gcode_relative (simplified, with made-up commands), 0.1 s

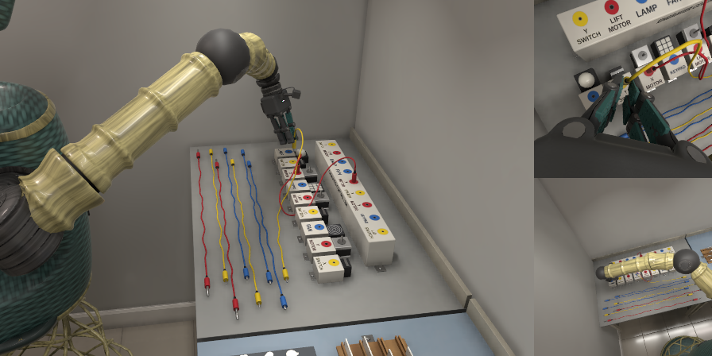R 834 218 118, 22 -32 -92, -83 -56 0, 12. Base. Camera 175 -1055 810, 36 78 -51, 91 -42 1

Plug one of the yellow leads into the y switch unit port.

G91 G1 X-0.4 Y0.4 Z-5.7 A0.0 B0.0 C0.0 S0.0
